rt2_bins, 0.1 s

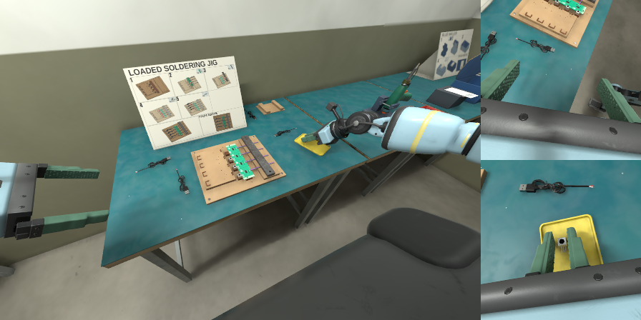R 603 -495 24, 67 25 -70, 35 -94 0, 19. L 479 165 179, 21 -74 -64, -96 -27 0, 110. Base. Head -23 46. Camera 214 -31 448, 64 -27 -72, -38 -92 0

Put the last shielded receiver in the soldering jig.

0 128 128 128 128 128 128 255 128 128 128 128 128 128 0 128 128 128 128 128
